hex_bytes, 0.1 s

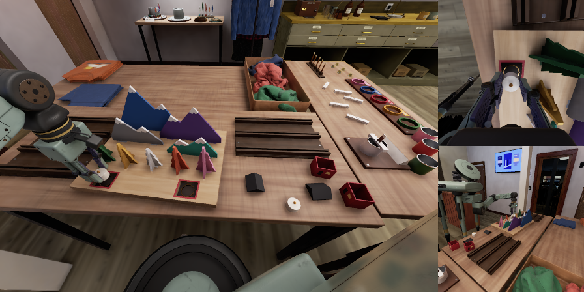R -351 382 261, 0 100 0, 13 0 99, 33. Base. Camera 1308, 0 73 68, 100 0 0

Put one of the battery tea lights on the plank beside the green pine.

80B7FF82E800800800C23800800800
